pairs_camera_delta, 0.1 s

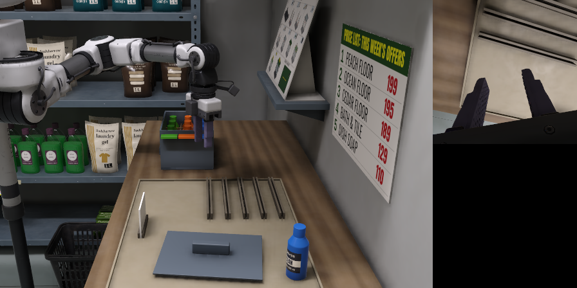R -36 -11 1258, -1 94 34, 51 30 -80, 42. Base. Camera 587, 1 -94 -34

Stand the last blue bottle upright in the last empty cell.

position x=+24 y=+17 z=-46 rotation rx=+0.0 ry=+3.9 rz=+0.9 | base forward=+0 left=+0 turn_left=+0.0
